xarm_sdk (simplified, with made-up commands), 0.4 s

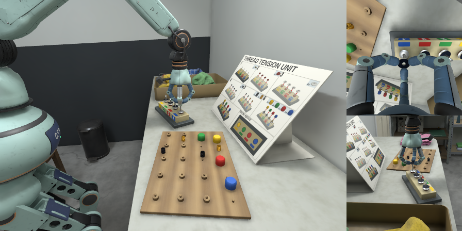R 550 -77 853, 0 1 -100, 51 86 1, 22, tips 0 -20 132, 16 9 132, -15 9 133. Camera 237 -686 1118, 37 83 -43, 90 -43 -5
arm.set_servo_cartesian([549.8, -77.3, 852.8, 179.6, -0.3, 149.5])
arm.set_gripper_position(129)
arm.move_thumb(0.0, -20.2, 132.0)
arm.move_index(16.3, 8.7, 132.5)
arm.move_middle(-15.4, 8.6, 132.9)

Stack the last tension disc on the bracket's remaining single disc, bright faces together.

arm.set_servo_cartesian([549.6, -76.5, 846.7, 179.6, -0.3, 149.5])
arm.set_gripper_position(40)
arm.move_thumb(0.0, -17.8, 130.7)
arm.move_index(12.9, 7.5, 130.2)
arm.move_middle(-12.2, 5.9, 131.1)
